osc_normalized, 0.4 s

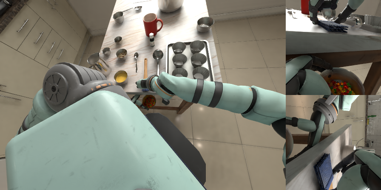R 247 283 811, 40 46 -79, -75 66 0, 20, tips 12 16 105, 12 61 105, 5 38 53. L 202 227 710, 54 -61 -59, -74 -67 2, 76, tips 12 7 104, 18 -82 105, 3 -79 106. Head 52 60. Camera 150 54 1243, 9 39 -92, 76 -62 -19

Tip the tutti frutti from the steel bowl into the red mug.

[0.096, 0.156, -0.003, 0.002, -0.003, -0.101, 0.87, 0.004, 0.022, -0.004, 0.003, -0.020, -0.003, 0.000, 0.000, 0.000, 0.000, 0.000, 0.000, 0.000, 0.000, 0.000, -0.51, 0.000, 0.000, 0.000, 0.000, 0.000, 0.000, 0.000, 0.000, 0.000, 0.000, 0.000]
